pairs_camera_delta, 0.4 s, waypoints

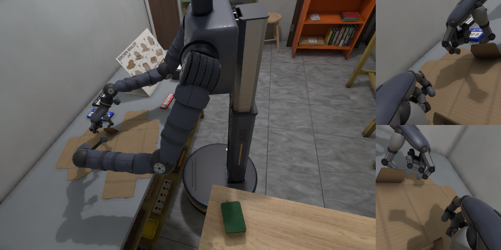R -451 32 1087, 8 83 55, -74 41 -53, 30, tips 15 16 107, 16 78 108, 6 44 74, -10 40 66, -21 40 59. L -450 149 981, 8 47 88, 75 55 -36, 31, tips 15 -15 107, 16 -78 107, 6 -43 74, -10 -40 66, -22 -39 60. Base. Camera 1583, -12 -67 -73

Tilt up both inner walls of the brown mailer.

R: position x=+28 y=-67 z=+19 rotation rx=+4.9 ry=-8.1 rz=-4.1 grip=+1 thumb thumb_x=+1 thumb_y=+0 thumb_z=+0 middle middle_x=+0 middle_y=+0 middle_z=+0 ring ring_x=+0 ring_y=-1 ring_z=+0 little little_x=+0 little_y=+0 little_z=+1 | L: position x=+30 y=+24 z=-65 rotation rx=-5.0 ry=+3.2 rz=+7.9 grip=-1 thumb thumb_x=+1 thumb_y=-1 thumb_z=+0 index index_x=+0 index_y=-1 index_z=+1 middle middle_x=+0 middle_y=+0 middle_z=+0 ring ring_x=+0 ring_y=+0 ring_z=+1 little little_x=+0 little_y=+0 little_z=+0 | base forward=+0 left=+0 turn_left=+0.0
